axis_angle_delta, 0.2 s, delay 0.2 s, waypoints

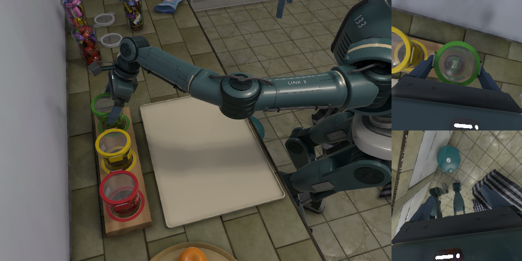R 371 -190 194, 0 0 -100, 0 -100 0, 110. L 675 458 114, 35 35 -87, 70 -71 -1, 98. Base. Camera 146 897 772, 31 -56 -77, -88 -48 0

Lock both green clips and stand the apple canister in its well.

right position: 0.0 0.0 0.0
left position: -0.1 0.0 -0.9; rotation: -0.68 0.71 -0.16 0.4; gripper: 8.8
base: 0.0 0.0 0.0
